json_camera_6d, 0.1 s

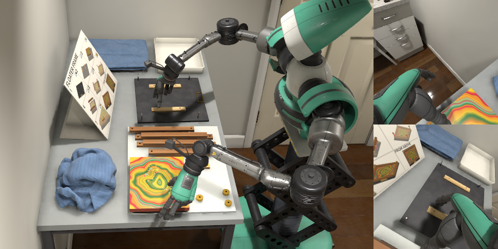R -123 -102 2034, -24 91 34, -15 -38 91, 96, tips 15 -12 123, 23 106 124, 6 106 125, -10 41 66, -22 39 59. L -64 242 1556, -44 49 75, 16 -79 60, 96, tips 15 12 123, 24 -106 124, 6 -106 125, -10 -40 67, -21 -39 59. Base. Camera 1300, 7 -77 -63
{"right": {"position": [-0.123, -0.102, 2.034], "rotation": [-0.959, -0.167, -0.230, -0.153, -0.381, 0.912], "gripper": 0.096, "thumb": [0.015, -0.012, 0.123], "index": [0.023, 0.106, 0.124], "middle": [0.006, 0.106, 0.125], "ring": [-0.010, 0.041, 0.066], "little": [-0.022, 0.039, 0.059]}, "left": {"position": [-0.064, 0.242, 1.556], "rotation": [-0.883, -0.382, -0.273, 0.155, -0.787, 0.598], "gripper": 0.096, "thumb": [0.015, 0.012, 0.123], "index": [0.024, -0.106, 0.124], "middle": [0.006, -0.106, 0.125], "ring": [-0.010, -0.040, 0.067], "little": [-0.021, -0.039, 0.059]}, "base": [0.000, 0.000, 0.000]}

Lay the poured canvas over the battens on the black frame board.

{"right": {"position": [-0.121, -0.071, 1.992], "rotation": [-0.969, -0.145, -0.202, -0.153, -0.294, 0.943], "gripper": 0.096, "thumb": [0.016, -0.012, 0.123], "index": [0.023, 0.105, 0.124], "middle": [0.006, 0.106, 0.125], "ring": [-0.010, 0.041, 0.066], "little": [-0.021, 0.039, 0.059]}, "left": {"position": [-0.068, 0.239, 1.566], "rotation": [-0.924, -0.284, -0.256, 0.128, -0.861, 0.492], "gripper": 0.096, "thumb": [0.015, 0.012, 0.123], "index": [0.024, -0.106, 0.124], "middle": [0.005, -0.106, 0.125], "ring": [-0.010, -0.040, 0.067], "little": [-0.021, -0.039, 0.060]}, "base": [0.000, 0.000, 0.000]}
